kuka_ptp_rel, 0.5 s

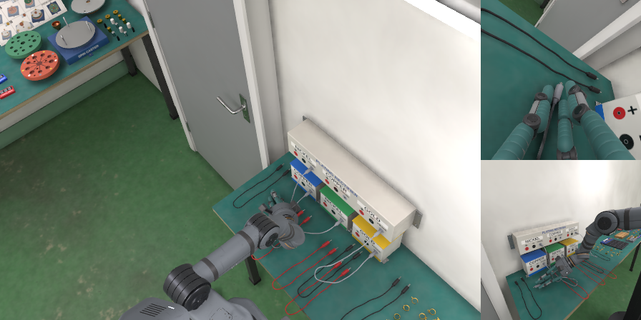R joints -11 95 94 65 -56 -63 130, 496 -471 822, 81 -35 -47, 43 -19 88, 23. Torso joints 844. Base. Camera -430 100 2564, 53 -27 -80, -60 -79 -14

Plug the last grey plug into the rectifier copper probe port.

PTP_REL {A1 0.63, A2 -0.84, A3 0.30, A4 -0.50, A5 -0.20, A6 0.21, A7 0.30}
GRIP(0.0)
